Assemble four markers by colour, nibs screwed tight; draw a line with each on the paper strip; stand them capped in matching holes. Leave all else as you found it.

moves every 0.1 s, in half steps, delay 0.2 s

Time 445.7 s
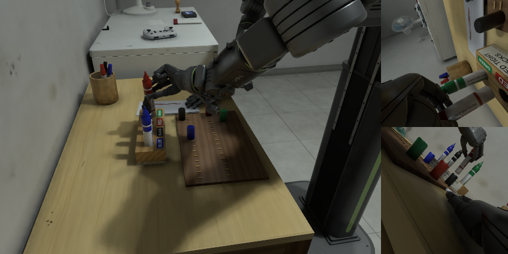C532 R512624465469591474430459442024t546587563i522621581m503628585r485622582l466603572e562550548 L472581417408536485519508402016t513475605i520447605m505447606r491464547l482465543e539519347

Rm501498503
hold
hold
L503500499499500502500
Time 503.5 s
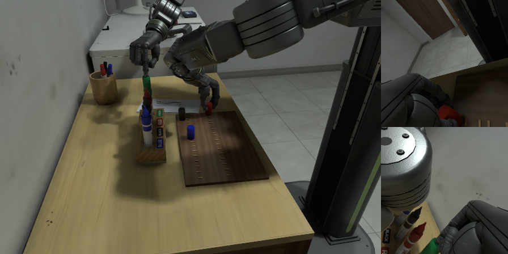C532 R469572430489591461456460419000t518537567i514542605m505536563r492534556l481532550e513505523 L512603440500600500431500428014t512474605i521448606m505447606r491466553l482467548e531528371

R500470531i501496498 L424404455500448500500t502489497r500500498
R501476534500500500500i499506503 L408402444500434500500r500500498l500499498
R501488530i499505503 L398404436500428500500i499507498r500499498l500500498
R500496518i499505503 L390412435502424501500e511450456
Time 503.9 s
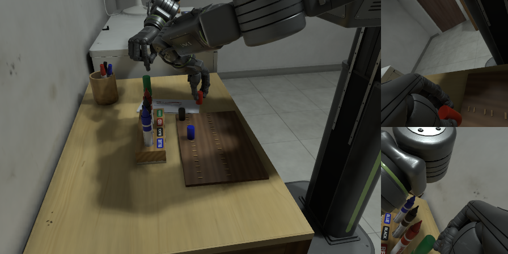C532 R468569433491592462456462419000t518537567i516530600m505536563r492534556l481532550e514500525 L503590435500600500444500417014t512474605i520448606m505447605r492466551l482466545e531520364

Ri499504502 L388420434502424501500e507454468
Ri499503501 L396434440502428501500r500499498l500499499e504456479
R502500501 L408448446499436502500e500466491
Ri500502501 L433468459499454502500
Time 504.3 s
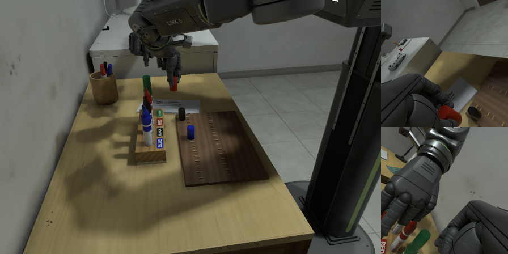C532 R468568437491592462455462419000t518537567i515538604m505536563r492534556l481532550e514497526 L485574425500600500485500401014t512474605i520448606m505447605r492465549l482466543e532511355

L456484471499470502500
L479494485
L490498493
hold
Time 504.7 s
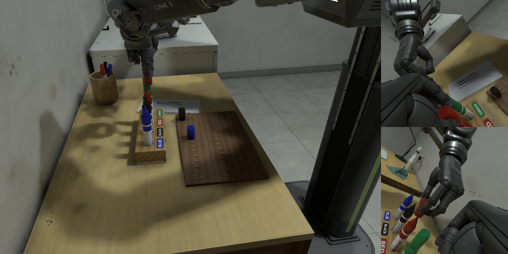C532 R468568437491592462455462419000t518537567i515540605m505536563r492534556l481532550e514496526 L471568417500600500515500401014t512474605i520448606m505447605r492464547l482465543e533506354

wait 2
L504500500
hold
L504500500501500498500
L504504500500500496500
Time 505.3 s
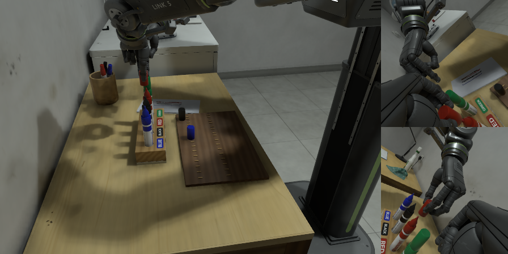C532 R468568437491592462456462419000t518537567i515540605m505536563r492534556l481532550e514496526 L470567416500600500518500402014t512474605i520448606m505447605r492464547l482465543e532506354

L504506500501500494500
L506508501502500492500
L506506501501500494500
hold
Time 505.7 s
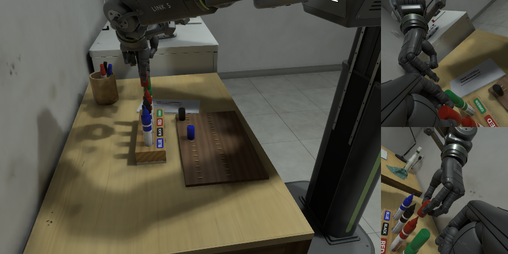C532 R468568437491592462456462419000t518537567i515540605m505536563r492534556l481532550e514496526 L470568416502600500518500402014t512474605i520448606m505447605r492464547l482465543e532507355

hold
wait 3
L506498501
hold
hold
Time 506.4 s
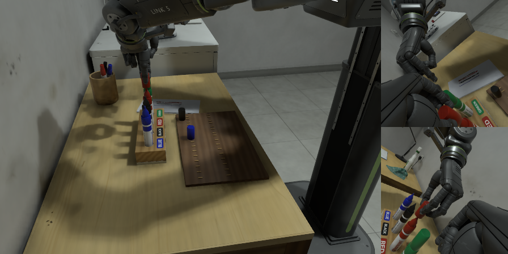C532 R468568437491592462455462419000t518537567i515540605m505536563r492534556l481532550e514496526 L471569416505600501518500402014t512474605i520448606m505447605r492464547l482465543e532508355

hold
L503498499
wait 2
L503502499501500498500
L501508498502500496500
L500516500504500497500
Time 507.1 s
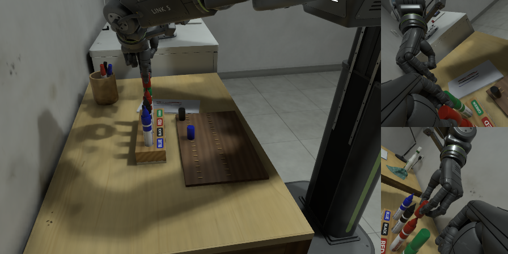C532 R468568437491592462456462419000t518537567i515540605m505536563r492534556l481532550e514496526 L471569416505600501518500402014t512474605i520448606m505447605r492464547l482465543e532507355

L498522499
L501526498503500499500
L501526498
L503520499
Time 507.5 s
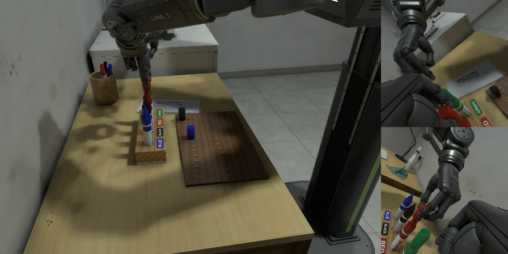C532 R468568437491592462455462419000t518537567i515540605m505536563r492534556l481532550e514496526 L471571416506600502518501402014t512474605i520448606m505447605r492464547l482465543e532510356

L503514499
hold
hold
hold
